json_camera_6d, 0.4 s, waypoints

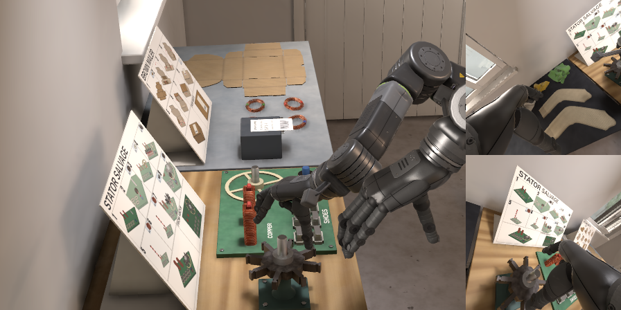R 95 140 1427, -11 82 56, -78 -42 47, 96, tips 15 -12 123, 24 102 126, 6 106 125, -10 40 66, -22 39 60. L 214 113 1028, 6 89 45, 100 -6 -1, 96, tips 15 12 123, 21 -106 124, 4 -106 125, -13 -107 122, -28 -104 102. Base. Camera 939, -5 -89 -45
{"right": {"position": [0.095, 0.140, 1.427], "rotation": [-0.621, 0.389, -0.680, -0.777, -0.422, 0.468], "gripper": 0.096, "thumb": [0.015, -0.012, 0.123], "index": [0.024, 0.102, 0.126], "middle": [0.006, 0.106, 0.125], "ring": [-0.010, 0.040, 0.066], "little": [-0.022, 0.039, 0.060]}, "left": {"position": [0.214, 0.113, 1.028], "rotation": [-0.015, -0.453, 0.891, 0.998, -0.059, -0.013], "gripper": 0.096, "thumb": [0.015, 0.012, 0.123], "index": [0.021, -0.106, 0.124], "middle": [0.004, -0.106, 0.125], "ring": [-0.013, -0.107, 0.122], "little": [-0.028, -0.104, 0.102]}, "base": [0.000, 0.000, 0.000]}

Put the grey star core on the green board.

{"right": {"position": [0.098, 0.203, 1.459], "rotation": [-0.622, 0.386, -0.682, -0.776, -0.422, 0.469], "gripper": 0.096, "thumb": [0.015, -0.012, 0.123], "index": [0.024, 0.105, 0.124], "middle": [0.006, 0.106, 0.125], "ring": [-0.010, 0.041, 0.065], "little": [-0.021, 0.039, 0.060]}, "left": {"position": [0.213, 0.114, 1.028], "rotation": [-0.015, -0.454, 0.891, 0.998, -0.059, -0.013], "gripper": 0.096, "thumb": [0.015, 0.012, 0.123], "index": [0.021, -0.106, 0.124], "middle": [0.004, -0.106, 0.125], "ring": [-0.013, -0.107, 0.122], "little": [-0.028, -0.104, 0.102]}, "base": [0.000, 0.000, 0.000]}
